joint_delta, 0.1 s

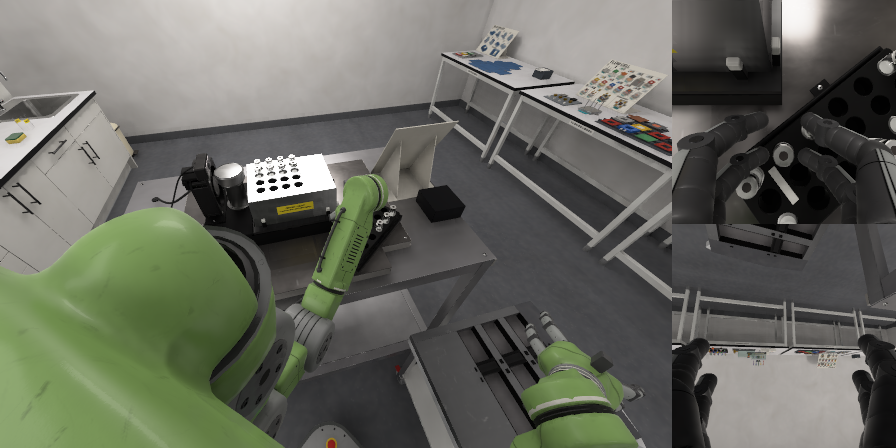R joints -21 -23 37 125 115 111 77, 500 -169 1177, 79 -22 -57, 28 96 0, 126, tips 18 -74 147, 18 74 147, -18 74 147, -18 -74 147. L joints 14 -14 65 76 115 128 -103, 521 394 1114, 28 41 -87, 82 -57 0, 28, tips 18 22 147, 18 -22 147, -18 -22 147, -18 22 146. Torso joints 835. Base. Head 42 46. Camera 92 55 1683, 52 46 -72, 67 -74 0

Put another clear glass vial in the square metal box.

Rt500500500i500500500m500500500r500500500 L501502499499501499499500t500500500i500500500m500501499r500500500 B500500500
